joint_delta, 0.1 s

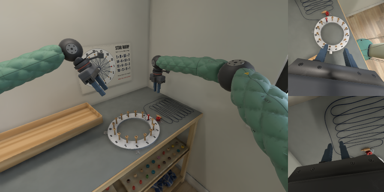R joints 99 19 -111 50 108 -82 -97, 1055 -191 107, -1 0 -100, -83 -56 1, 24. L joints 89 47 -72 106 109 -81 148, 751 123 269, -2 -50 -86, -100 3 0, 50. Torso joints 562. Base. Head -6 28. Camera 157 -7 549, 88 -9 -47, -10 -100 0

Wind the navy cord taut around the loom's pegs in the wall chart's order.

R472469506434492508472500 L500500500500500501500500 B500500500 E500500
